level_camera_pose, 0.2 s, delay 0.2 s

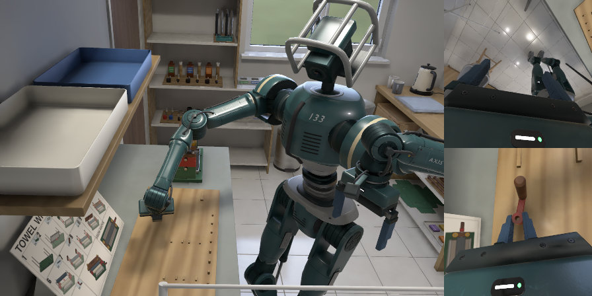R -194 819 1045, -12 77 63, 98 0 19, 20. L 319 517 636, 0 100 0, -53 0 85, 110. Base. Camera 887, 2 47 88, 100 -4 0
R452705511488577563598500519020 L580629409500600500447500585110 B500500500

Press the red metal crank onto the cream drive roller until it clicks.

R452705511488577563598500519000 B467442499
